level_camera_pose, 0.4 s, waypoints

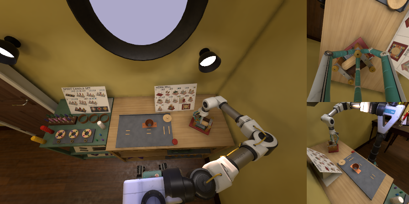R 397 1039 474, -1 100 1, 13 -1 99, 21, tips 0 -17 199, 15 8 199, -15 8 199. Base. Camera 1184, 0 84 54, 100 1 0
R599760368499600501513499599021t500500500i500500500m500500500 B500500500

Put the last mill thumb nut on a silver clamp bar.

R599761369499600501490499599005t500513496i482489492m517489493
